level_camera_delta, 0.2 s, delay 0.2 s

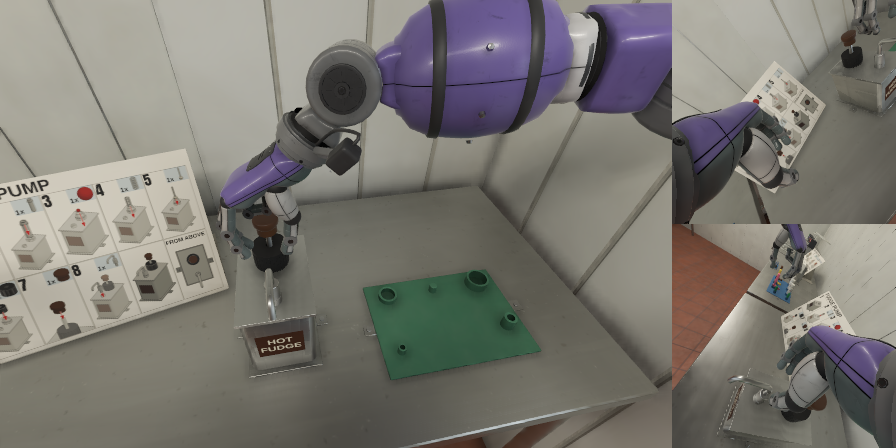R -91 299 298, 2 100 -5, -100 2 2, 37, tips 15 21 125, 24 72 126, 6 73 126, -10 41 61. L -418 282 171, -1 100 0, -12 -1 -99, 37, tips 15 -21 125, 24 -73 125, 6 -73 126, -10 -40 66. Base. Head -17 41. Camera 1416, 0 66 75, 100 0 0

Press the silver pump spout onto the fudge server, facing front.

R563479464504523501519t500491500i500509500m500510500r500499505 L501500500t500500500r500500500 B500500500
